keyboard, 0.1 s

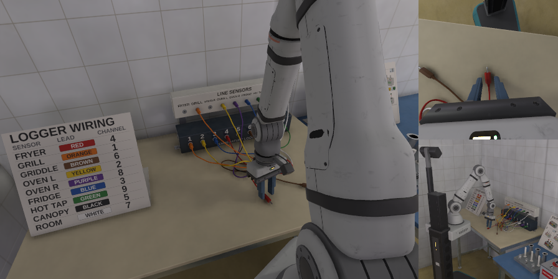R 151 540 454, 6 99 -13, -89 -1 -46, 27. Base. Camera 568, -3 58 81, 100 5 0

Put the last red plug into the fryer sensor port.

> f4
